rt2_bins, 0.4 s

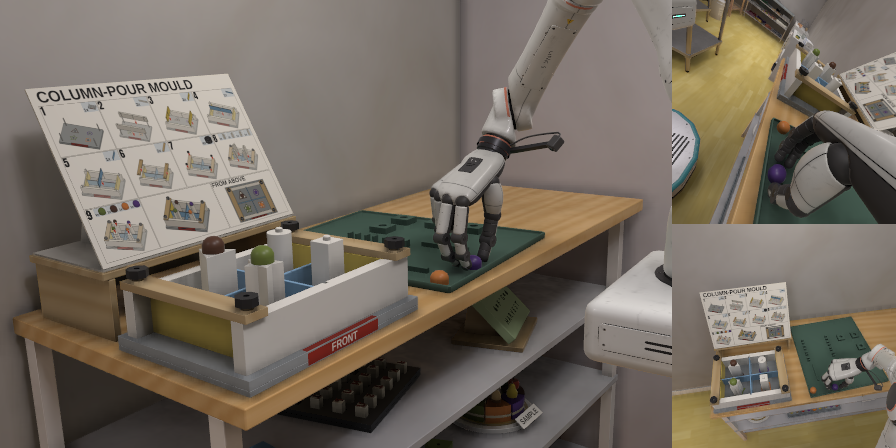R 512 -151 32, 0 0 -100, 27 96 0, 36, tips 21 38 177, 34 95 178, 9 96 178, -14 57 94, -30 55 85. Base. Camera -125 1073 426, 60 -77 -23, -79 -61 -4

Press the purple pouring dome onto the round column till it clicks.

0 128 129 128 128 128 128 203 128 132 128 128 124 128 128 124 128 128 128 128 128 128 128 128 128 128
